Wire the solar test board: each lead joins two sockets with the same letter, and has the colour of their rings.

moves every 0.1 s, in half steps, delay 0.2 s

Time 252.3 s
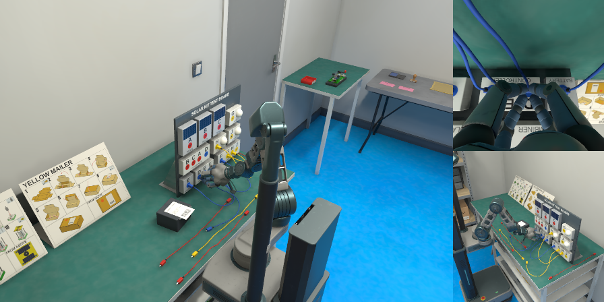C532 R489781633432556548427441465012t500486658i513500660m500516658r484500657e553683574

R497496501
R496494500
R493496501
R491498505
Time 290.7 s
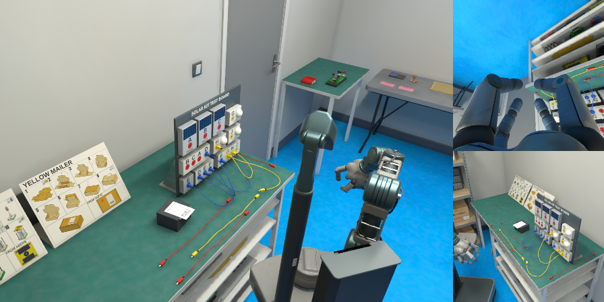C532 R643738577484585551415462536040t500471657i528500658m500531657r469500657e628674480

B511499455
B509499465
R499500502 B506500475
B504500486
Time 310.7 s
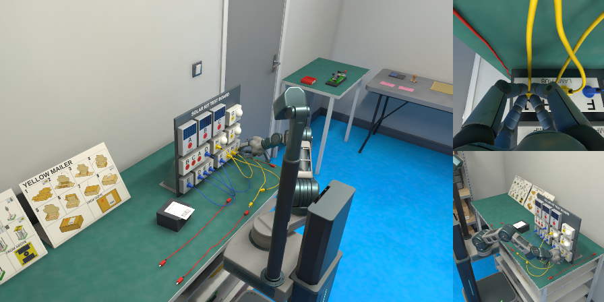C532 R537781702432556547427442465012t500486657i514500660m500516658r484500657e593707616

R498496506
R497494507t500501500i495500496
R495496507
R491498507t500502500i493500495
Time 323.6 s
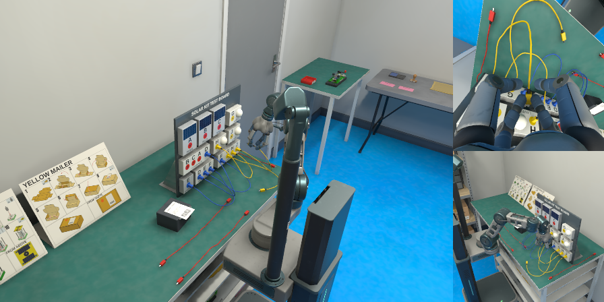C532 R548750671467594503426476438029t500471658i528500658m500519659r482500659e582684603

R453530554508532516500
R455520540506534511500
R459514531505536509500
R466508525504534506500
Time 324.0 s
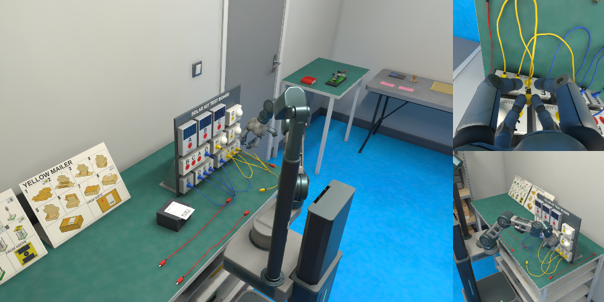C532 R539757684457589514417468454029t500471658i528500658m500519659r482500659e582688609

R473504517505528504500
R482504508503516503500
R492502503502508501500
hold
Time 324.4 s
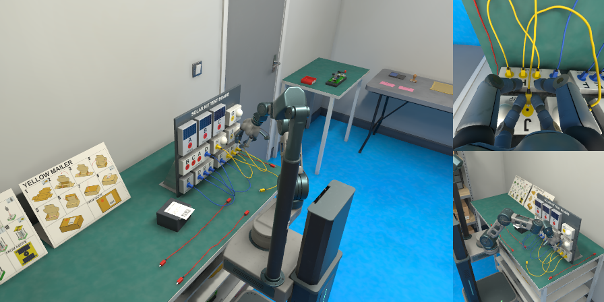C532 R532758689458587525411465472029t500471658i528500658m500519659r482500659e578686607

hold
R498500499
hold
hold
R491498505
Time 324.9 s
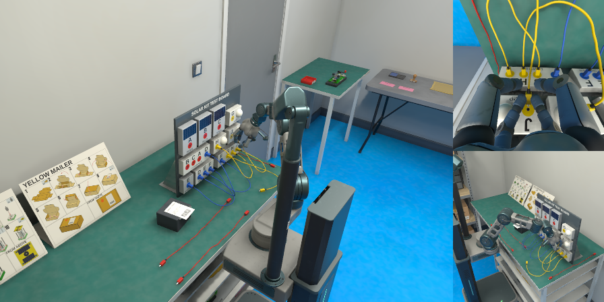C532 R531758689458587527410465474029t500471658i528500658m500519659r482500659e577686606

R483496510
R482498512
R488498508502500501500
R494498504503500503500
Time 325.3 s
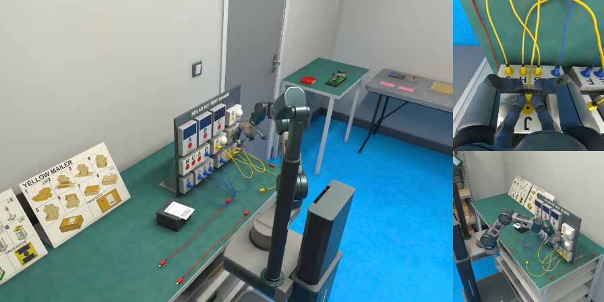C532 R529758690458587527410465474029t500471658i528500658m500519659r482500659e576686607

R495496502504500506500
R494496504506500507500
R494498504507500509500
R492496503507500509500
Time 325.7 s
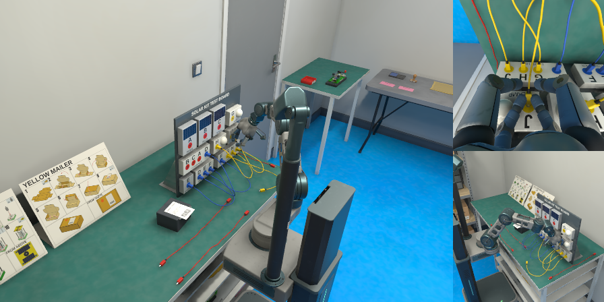C532 R528758691456585529411463473028t500471658i528500658m500519659r482500659e576687608

R492496503505500509500
Rm500496498r503500498
Rm500494496r504500497
R492494503504500502500r505500496
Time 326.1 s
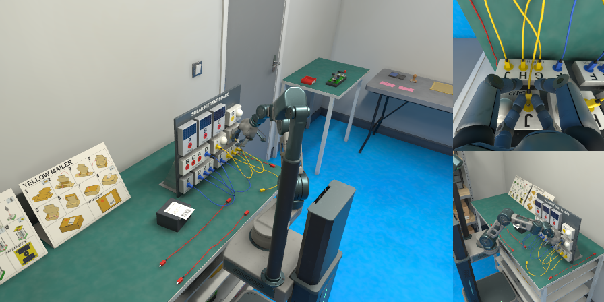C532 R528758692452582531413459473028t500471658i528500658m500519659r482500659e577686606

Rm500492495r508500495
Rm500489494r510500495
Rm500486494r512500495
hold
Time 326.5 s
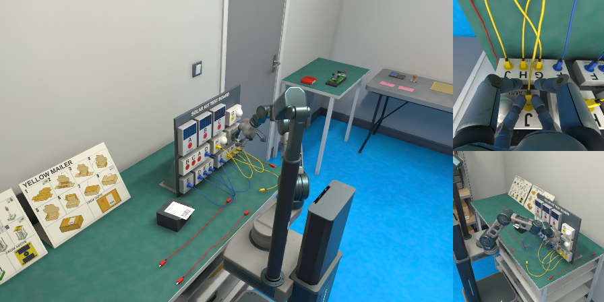C532 R528758692452581532413459472029t500471658i528500658m500519658r482500658e578686606

hold
R492494503503498503500
R490494502506498507500
R490492504509500510500
R488490504508500512500
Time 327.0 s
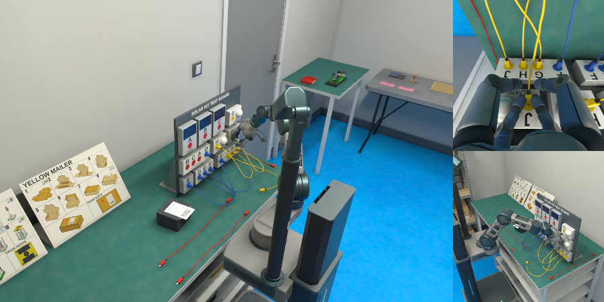C532 R528758692451581532414458472028t500471658i528500658m500518658r482500658e578686606

R488488504510498513500
R492496503507498509500
R493496501506500507500
R493496501503500503500
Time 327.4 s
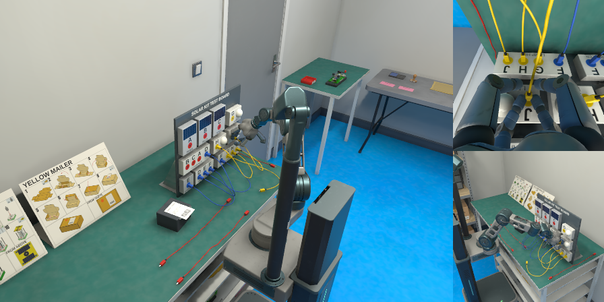C532 R527756692445575537417454469028t500471658i528500658m500519658r482500658e580686605

R493498501
R493502501
R493504501
R493504501
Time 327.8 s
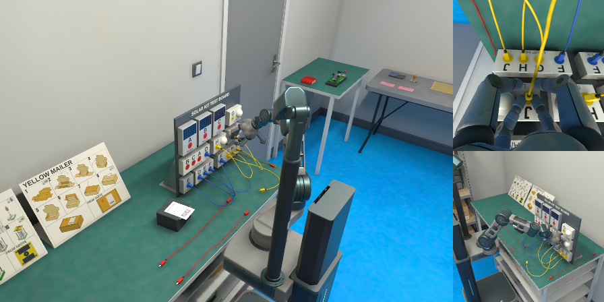C532 R526756692443573538418453469028t500471658i528500658m500519658r482500658e580686604

hold
hold
hold
hold
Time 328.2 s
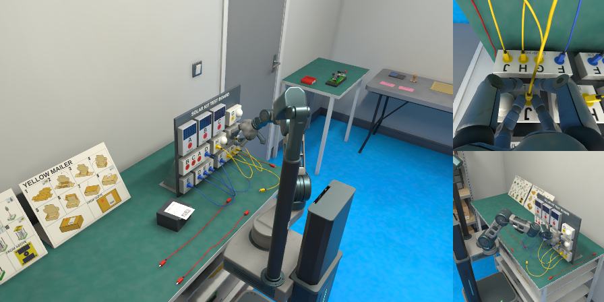C532 R526756692443573538418452469028t500471658i528500658m500519658r482500658e580686604

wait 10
Rm500507500r494500500
Rm500508500r492500500
Rm500508499r492500499
Rm500506500r492500500
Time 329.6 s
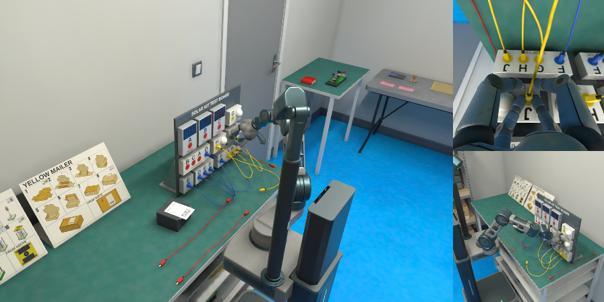C532 R526756692443573538418452469029t500471658i528500658m500520658r481500658e580686604

hold
Rm500503503r494500504
hold
hold
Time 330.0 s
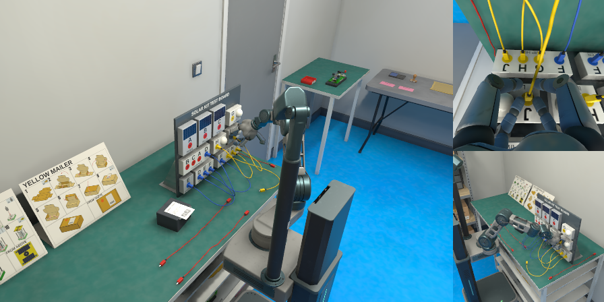C532 R526756693443573538418452468035t500471658i528500658m500525657r476500656e580686605

R495502502
hold
hold
R501498498506502511500
R506494492513504521500
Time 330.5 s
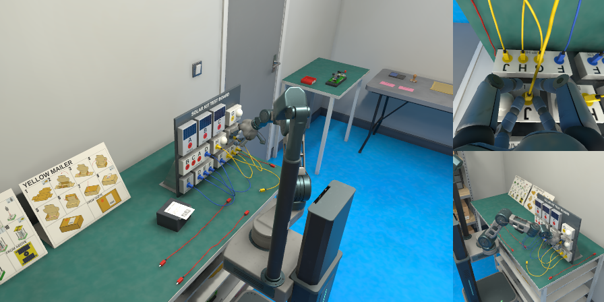C532 R526756692443573538418452468035t500471658i528500658m500525659r476500658e580686604

R512488488515504526500
R514490488514504523500m500497499r506500499
R509494493509502515500r506500498
R504498495503502508500m500497498r504500498
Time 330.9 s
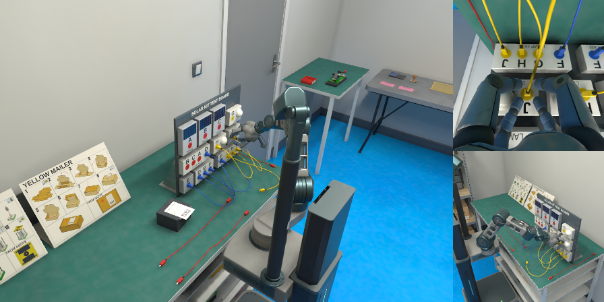C532 R527754691435561545424444466037t500471658i528500658m500527660r472500660e584685601

R501500498501500503500m500499499r500500499
hold
hold
Rr499500500
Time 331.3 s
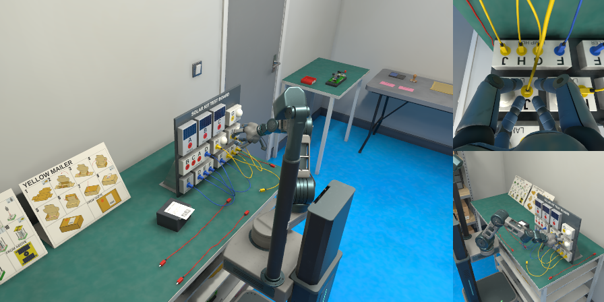C532 R528754690432556548427441465033t500471658i528500658m500523658r477500658e586685600

Rt500511500i492500501m500492500r508500500
Rt500514501
Rt500512500i492500501
Ri492500500
Rt500504499i492500500
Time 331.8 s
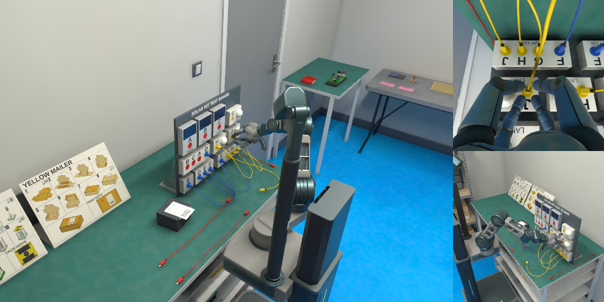C532 R528754690432556548427441465019t500480658i523500659m500518658r481500658e587685600

Rt500503499i491500499
Rt500503498i491500498
Ri490500498
Rt500503498i488500496
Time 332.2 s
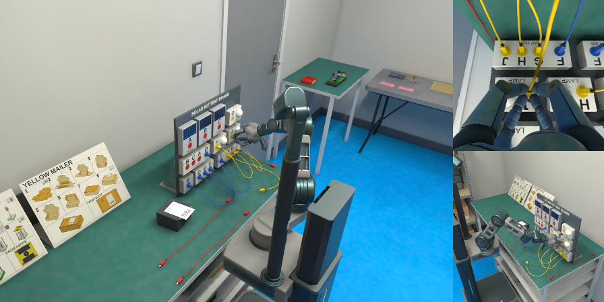C532 R528754690432556548427441465011t500486658i516500660m500516658r484500658e587685600

Rt500503498i486500494
Ri483500491
Ri483500491
hold
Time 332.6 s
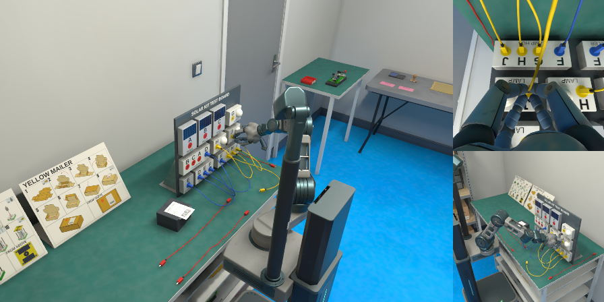C532 R528754690432556547427441465011t500486657i514500660m500516658r484500658e587685600

R499498502
R500498504
R500496506
R497498507
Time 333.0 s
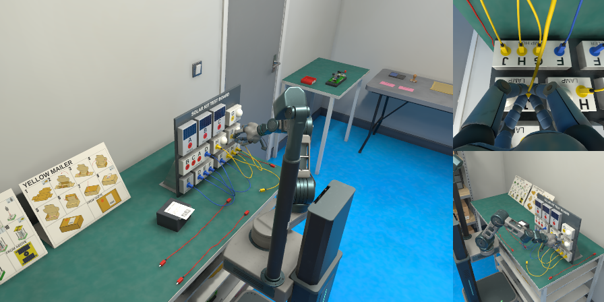C532 R528753690432556547427441465011t500486657i513500660m500516658r484500658e587685600

R493498506
R491500507t500501501i495500497
R489500506i493500496
Rt500502501i491500495
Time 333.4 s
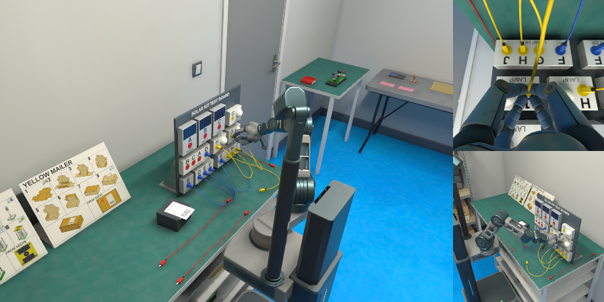C532 R529753691432556547427441465011t500486657i513500660m500516658r484500658e587685601

Rt500504499i488500493
Rt500505498i486500492
Rt500506496i484500491
hold
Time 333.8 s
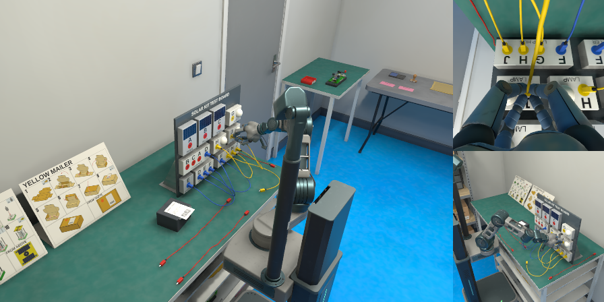C532 R529753691432556548427442465012t500485659i512500658m500516658r484500658e586685601

hold
R488504504
R486506503
R481504505
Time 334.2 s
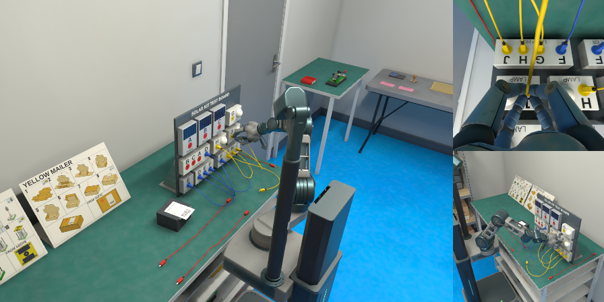C532 R528753691432556548427442465011t500485658i511500657m500516658r484500658e586685601

R477502508t500501500i498500501m500500499r501500499
R476502511t500502499i495500500
R473502513t500504499i492500499r502500498
Rt500506498i492500499
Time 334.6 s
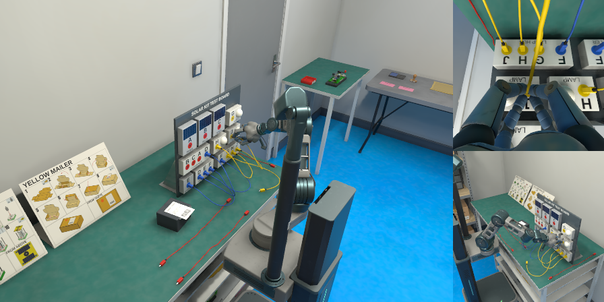C532 R528753691433556548427442465012t500485658i511500657m500516658r484500658e586685601

R479500509t500507497i489500496
Rt500509496i486500494r500500501
hold
hold
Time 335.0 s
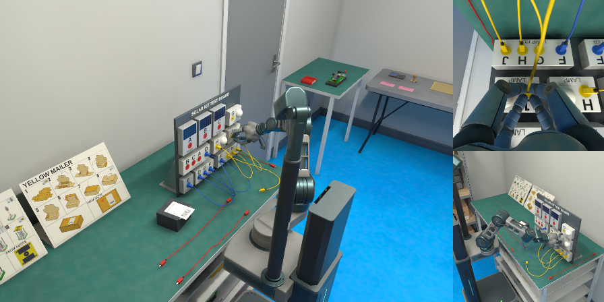C532 R527754692433557547426442466012t500484659i513500660m500516657r485500656e585686602

R486494507t500502499i496500497r499500501
R494492504t500503498r498500501
R501492498t500505497r498500501
R507494494t500507495i492500495r499500500
R505498493t500508495i488500494
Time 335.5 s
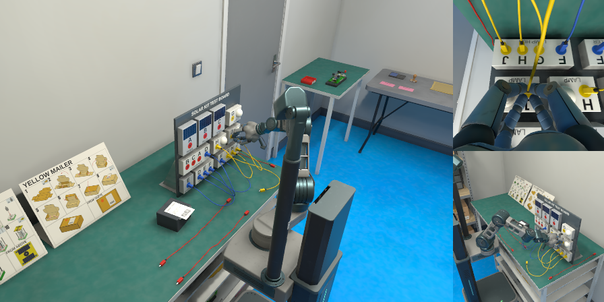C532 R527753692433557547427442465013t500484659i514500660m500516657r484500658e585686601

R506498496t500510495i485500492r501500500
hold
hold
R506496496500502500500t500501500i495500498
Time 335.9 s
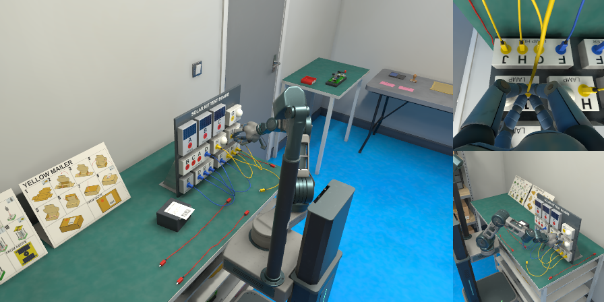C532 R527753691432556547427441464011t500485657i513500659m500516657r484500658e586685601

Ri492500497
Rt500503500i489500495
R505498498t500493500i505500499m500508499r492500499
Rt500489497i508500500
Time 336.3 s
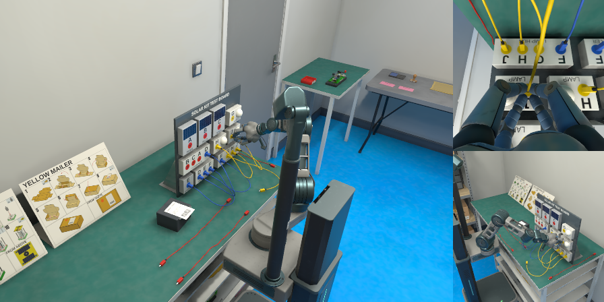C532 R528753691432556548427441465013t500484658i513500659m500516657r484500658e586685601

R503498499m500508500r492500500
Rt500488499i508500500m500510501r491500500
Rt500495501i508500499r492500500
Rt500499502i508500499
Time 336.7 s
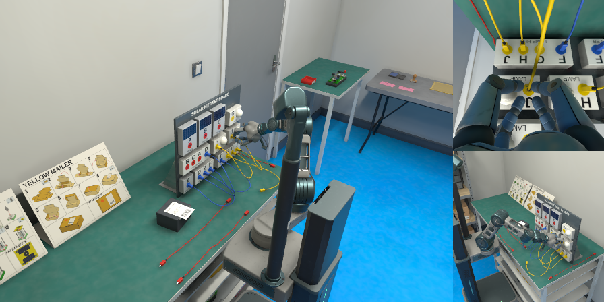C532 R529753691432556548427441465031t500474656i520500659m500524656r476500657e587685600

Rt500502501i505500499
hold
hold
hold
R516486487499492497500
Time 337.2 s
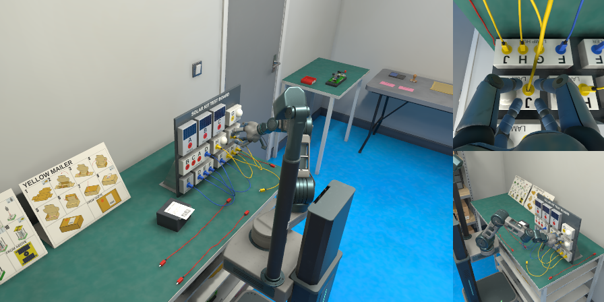C532 R528753691432556548427441465041t500471658i528500658m500531657r469500657e586685600

R536474472498484495500
R556472454494478489500
R564480440490476483500
R565496434488478478500
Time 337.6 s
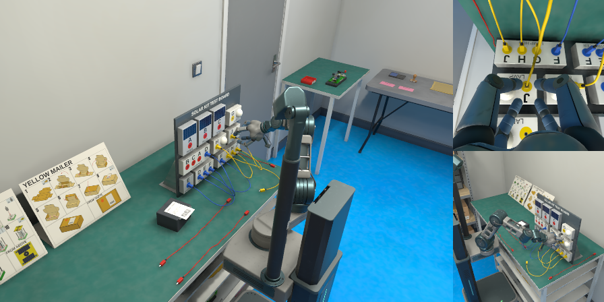C532 R533749687431558542428443461041t500471658i528500658m500531657r469500657e589685599

R560508430487480473500e521494472
R555522432486482470500e514494471
R550530432487484469500
R542540435487484469500
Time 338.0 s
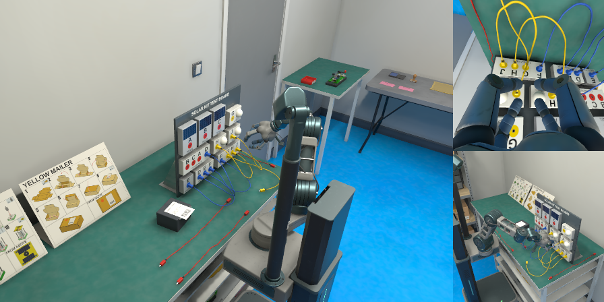C532 R546749673437572527425452454041t500471658i528500658m500531657r469500657e594683593

R537548437487482469500
R529558441489480469500
R522564447493478471500
R511566453494476474500
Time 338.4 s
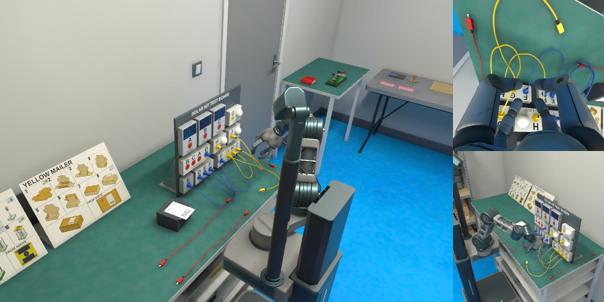C532 R555759659451586514422465448041t500471658i528500658m500531657r469500657e594680587

R504564458496474474500
R501556466498474473500
R502542468498474473500
R509522469499476471500
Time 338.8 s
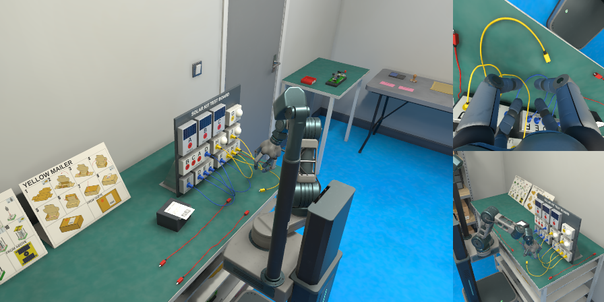C532 R558773649467594503427477436041t500471658i528500658m500531657r469500657e591680585

R515508469501478472500
R519500471503478473500
R522504473503476473500
R519516480503472477500
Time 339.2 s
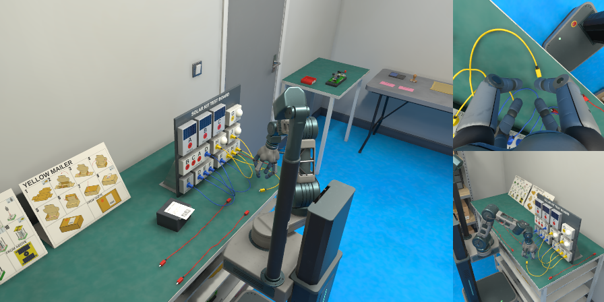C532 R561777643486599499436490424041t500471658i528500658m500531657r469500657e587679583

R515528485503472482500
R510534491503476488500
R504532495502482494500
R501520498501490498500
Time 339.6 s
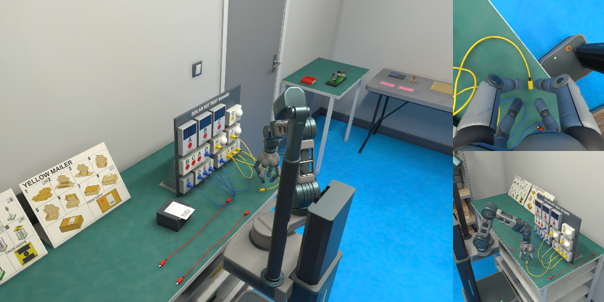C532 R565781638500600500452500412041t500471658i528500658m500531657r469500657e584678580

R500508500500496500500
R500502500
hold
hold
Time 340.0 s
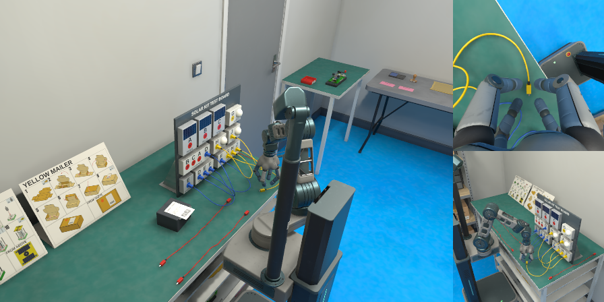C532 R565785638502600501458501409041t500471658i528500658m500531657r469500657e583678581

R501522498500498500500
R503546499500496500500
R502550501
R500540500e497516518
R498528499
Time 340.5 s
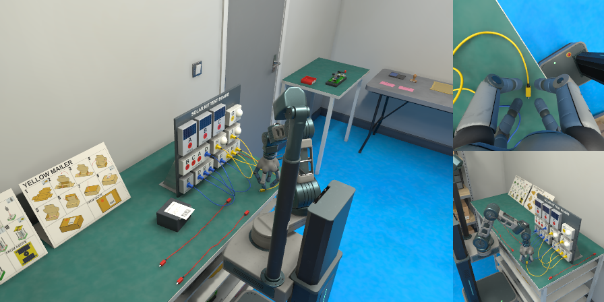C532 R566790638502600500459501409041t500471658i528500658m500531657r469500657e582680584

R500516500
R500508500
R500502500
hold
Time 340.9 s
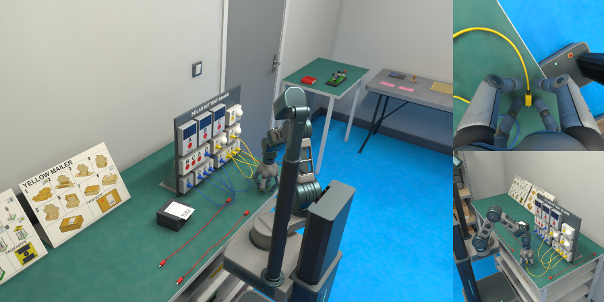C532 R566796638502600501459501409041t500471658i528500658m500531657r469500657e581682587

R500496500
hold
hold
hold
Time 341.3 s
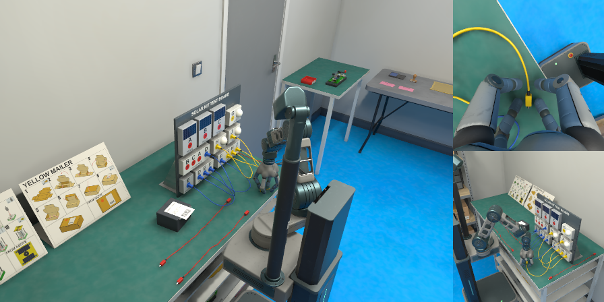C532 R566796638502600501459501409041t500471658i528500658m500531657r469500657e581682587

hold
Rm500493501r507500501
hold
Rm500493501r507500501
Rm500491500r509500500
Rm500491499r509500499
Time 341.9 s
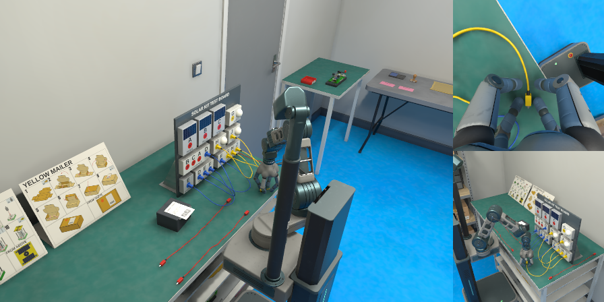C532 R566796638502600501459501409036t500471658i528500658m500526658r474500658e582682587

hold
Rm500491498r509500498
Rm500488496r513500496
Rm500485494r514500494
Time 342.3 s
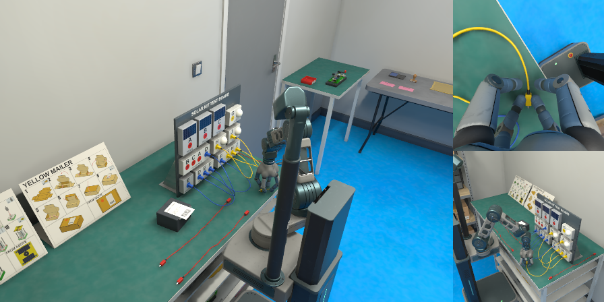C532 R566796638502600501459501409030t500471658i528500658m500520659r480500659e582682587

Rm500483492r517500492
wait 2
R501482503496510509500
R504460506494520519500
R508438508494526519500
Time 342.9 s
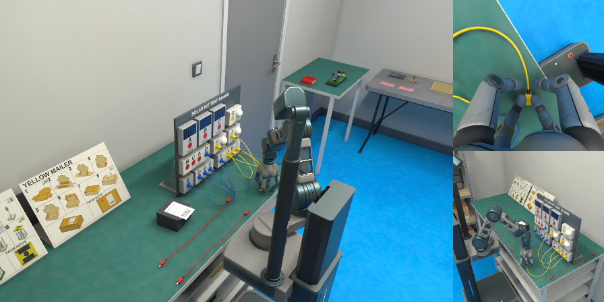C532 R566796638502600501459501409029t500471658i528500658m500518659r481500659e582682587

R507426509496526516500
R502418516498528516500
R502414520498528516500
R502412527497526518500
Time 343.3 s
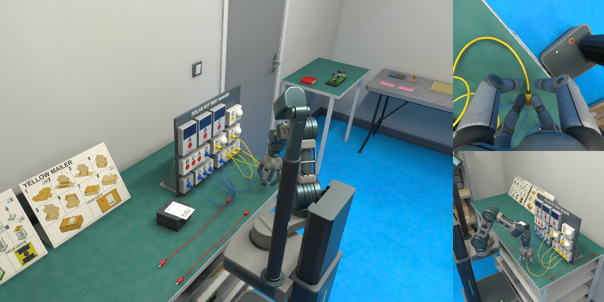C532 R566784639489599498445492417029t500471658i528500658m500518659r481500659e587679583

R498414532498524521500
R496418535499524523500
R492420540501524524500
R489420543501522524500
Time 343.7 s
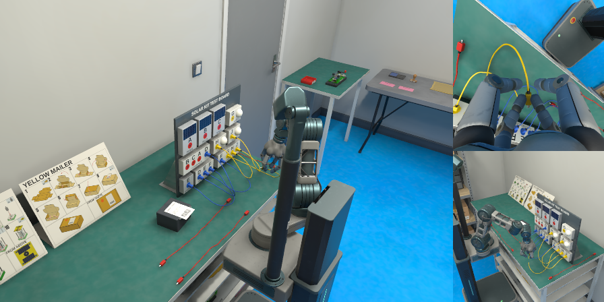C532 R566766645476597500432484429029t500471658i528500658m500518659r481500659e591677579

R484424548503522525500
R481428551502524520500
R476430553504526517500
R468434556503528514500
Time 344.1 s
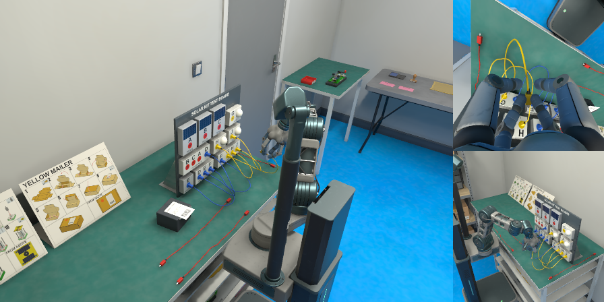C532 R564749654461592507424473441029t500471658i528500658m500518659r481500659e594678584

R463440558502528512500
R454450563501526507500
R445462564502522505500
R435478562504518506500
